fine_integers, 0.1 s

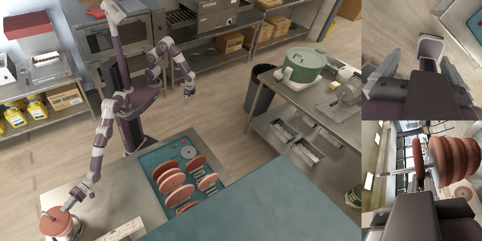R 221 -901 199, 0 -100 -5, 0 5 -100, 16. L 397 186 229, 0 0 -100, 0 -100 0, 94. Base. Camera 982 -942 1398, -34 57 -75, 86 50 0
22128,-90139,19945,-50,22699,-21674,1576,39719,18592,22885,-31408,2,32,9400,0,0,0

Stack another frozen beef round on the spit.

22152,-89991,18702,-45,23006,-21344,0,39740,18600,22888,-31412,0,24,9400,-3,-11,1
